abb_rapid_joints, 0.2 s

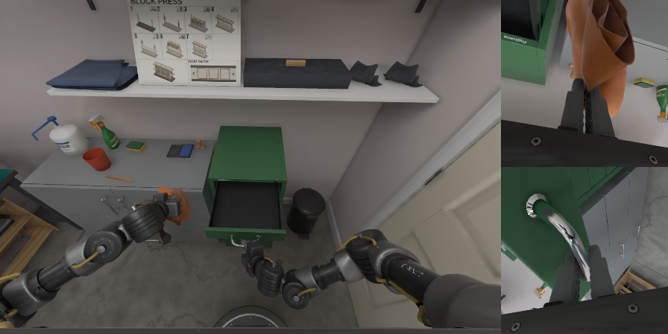R joints 38 12 -123 88 47 -50 -13, 408 25 854, 68 41 -60, -67 2 -74, 12. L joints 14 45 -44 129 -2 -80 63, 494 279 1056, 73 8 -68, -8 100 3, 5. Torso joints 943. Base. Head 0 48. Camera 130 1 1637, 67 0 -74, 0 -100 0
T_ROB_R: MoveAbsJ [38.2,12.2,-123.0,87.7,46.5,-50.4,-12.6], vmax, fine, tool0;
T_ROB_R: g_MoveTo 11.8;
T_ROB_L: MoveAbsJ [13.9,45.0,-43.6,129.3,-2.3,-79.5,63.1], vmax, fine, tool0;
T_ROB_L: g_MoveTo 4.6;
Set_torso [943.1];
Set_base [0.0,0.0,0.0];
Set_head [0.1,48.1];

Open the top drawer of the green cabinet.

T_ROB_R: MoveAbsJ [37.4,12.1,-124.0,88.8,49.2,-50.8,-14.4], vmax, fine, tool0;
T_ROB_R: g_MoveTo 0.0;
T_ROB_L: MoveAbsJ [14.7,45.6,-44.8,129.5,-2.6,-79.7,64.4], vmax, fine, tool0;
T_ROB_L: g_MoveTo 6.8;
